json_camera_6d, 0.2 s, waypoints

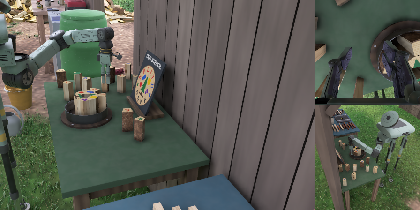R -279 -148 1650, -4 90 44, -5 43 -90, 62. Base. Camera 775, 4 -90 -44
{"arm": {"position": [-0.279, -0.148, 1.650], "rotation": [0.998, 0.057, -0.031, -0.053, 0.435, -0.899], "gripper": 0.062}, "base": [0.000, 0.000, 0.000]}

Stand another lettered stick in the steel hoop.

{"arm": {"position": [-0.260, -0.192, 1.742], "rotation": [0.998, 0.055, -0.019, -0.041, 0.436, -0.899], "gripper": 0.062}, "base": [0.000, 0.000, 0.000]}
